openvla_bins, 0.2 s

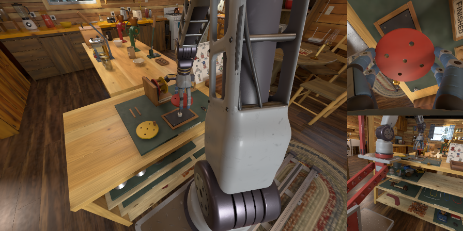R 45 -90 678, 0 71 71, -17 -70 70, 108, tips 19 -62 148, 18 61 148, -18 62 148, -18 -62 148. Base. Head -34 44. Camera 1385, 0 -71 -70

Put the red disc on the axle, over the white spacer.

124 132 132 128 128 128 187 128 128 128 128 128 128 128 128 128 128 128 128 128 128 128 128 128
